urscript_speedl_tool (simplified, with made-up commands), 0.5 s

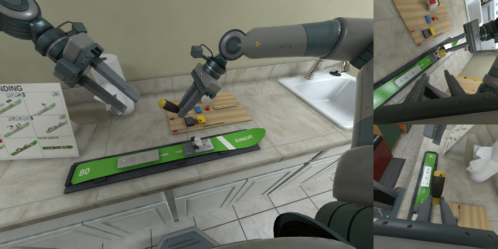R -21 335 389, -57 81 -13, -22 0 97, 26. L -169 245 322, 63 77 -7, 77 -63 -8, 56. Base. Head -14 46. Camera 524, 0 72 69, 100 0 0

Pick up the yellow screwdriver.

right: speedl(in_tool([0.046, -0.019, 0.015, 0.01, 0.09, -0.01]), a=5)
right: rq_move(255)
left: speedl(in_tool([0.018, 0.030, 0.025, -0.09, 0.22, -0.24]), a=5)
left: rq_move(144)
set_base([0.000, 0.000, 0.000])
set_head([0.00, 0.00])
